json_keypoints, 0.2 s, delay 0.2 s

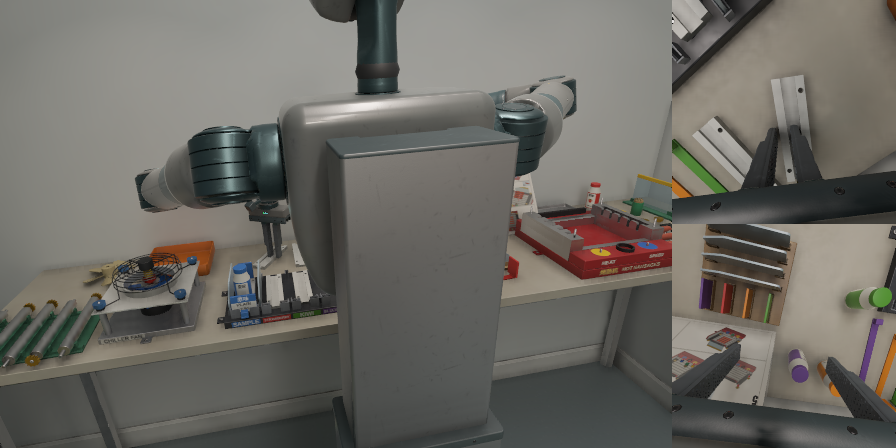R 604 -300 169, 0 0 -100, 0 100 0, 128. L 657 192 20, 0 0 -100, 51 86 0, 20. Base. Camera -563 174 601, 91 -14 -38, -18 -98 -6
{"right": {"points": [603.9, -300.1, 288.7, 603.6, -374.1, 168.8, 603.6, -226.1, 168.7]}, "left": {"points": [657.2, 192.2, 139.6, 666.8, 209.5, 19.6, 646.4, 175.0, 19.7]}, "base": [0.0, 0.0, 0.000]}

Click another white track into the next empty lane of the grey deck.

{"right": {"points": [603.8, -300.1, 288.7, 603.7, -374.2, 168.7, 603.6, -226.2, 168.7]}, "left": {"points": [655.8, 192.3, 139.0, 661.4, 201.3, 19.0, 651.2, 183.9, 18.9]}, "base": [0.0, 0.1, 0.000]}
